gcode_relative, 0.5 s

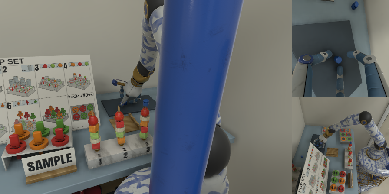R 657 -56 34, 57 15 -81, 62 -72 31, 46, tips 0 -33 145, 25 14 147, -29 15 146. Base. Camera -178 248 438, 82 -41 -40, -43 -90 5

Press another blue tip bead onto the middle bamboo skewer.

G91 G1 X0.0 Y0.0 Z0.0 A0.0 B0.0 C0.0 S0.0
M100 (thumb) 0.0 31.8 -8.7
M100 (index) -24.6 -14.4 -12.5
M100 (middle) 28.4 -15.6 -11.8
